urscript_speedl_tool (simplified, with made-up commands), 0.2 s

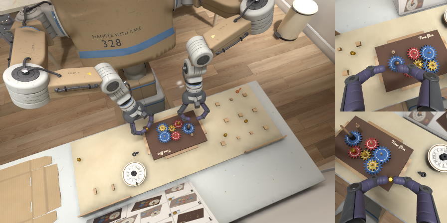R -99 756 290, 38 87 -31, -63 0 -77, 8, tips 0 -13 130, 0 11 131. L 95 734 321, 4 87 -50, -100 -1 -9, 22, tips 0 20 130, 0 -19 131. Base. Camera 1651, -2 90 44, 100 2 0

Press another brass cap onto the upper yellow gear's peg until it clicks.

right: speedl(in_tool([0.094, -0.161, 0.071, 0.00, 0.00, 0.00]), a=5)
right: rq_move(255)
right: set_thumb([0.000, 0.009, -0.004])
right: set_index([0.000, -0.011, -0.006])
left: speedl(in_tool([0.049, -0.216, 0.020, 0.10, 0.01, -0.12]), a=5)
left: rq_move(209)
left: set_thumb([0.000, 0.000, 0.000])
left: set_index([0.000, 0.000, 0.000])
set_base([0.000, 0.000, 0.00])
